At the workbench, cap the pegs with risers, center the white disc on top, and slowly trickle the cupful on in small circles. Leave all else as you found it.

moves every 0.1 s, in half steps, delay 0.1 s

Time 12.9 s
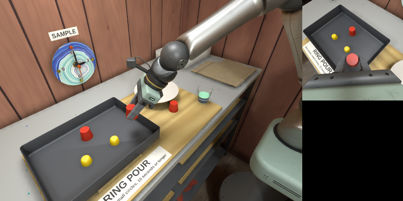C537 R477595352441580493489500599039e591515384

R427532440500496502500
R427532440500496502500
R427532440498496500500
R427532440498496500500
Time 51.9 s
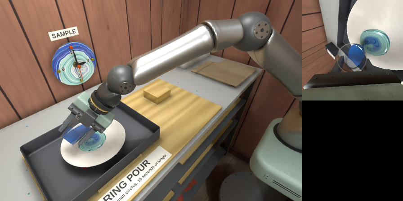C537 R440596334430568480571567480055e566535370

hold
hold
R500500500
hold
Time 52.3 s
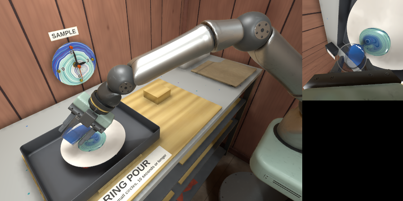C537 R440596334430568480571567480055e566535370

hold
R496500493498500502500
R493500485
R496500480498502500500
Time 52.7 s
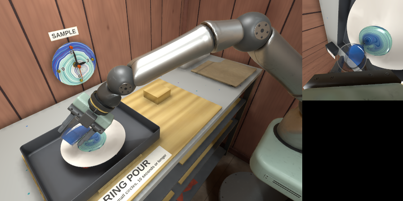C537 R439596333429568480570568480055e566535370

R502498483498502500500
R507498486
R512500487498500502500
R516500490
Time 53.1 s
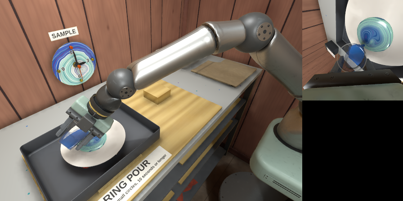C537 R440596329429567480570568478055e566535367

R518498498498502500500
R519500504498502500500
R516500509
R513498513498502500500
